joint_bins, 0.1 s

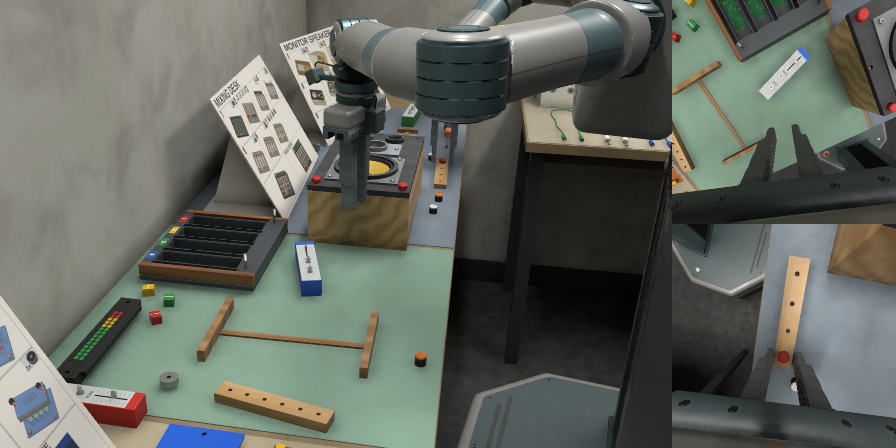R joints 87 58 -117 127 -111 67 -28, 441 -305 807, 0 0 -100, 98 20 0, 32. L joints 98 73 -102 129 89 -85 -133, 445 378 964, 0 0 -100, -16 -99 0, 26. Torso joints 721. Base. Camera 76 1471 1451, 31 -85 -42, -94 -35 1

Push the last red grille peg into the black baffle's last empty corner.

128 128 128 128 128 128 128 1 128 128 128 128 128 128 128 53 128 128 128 128
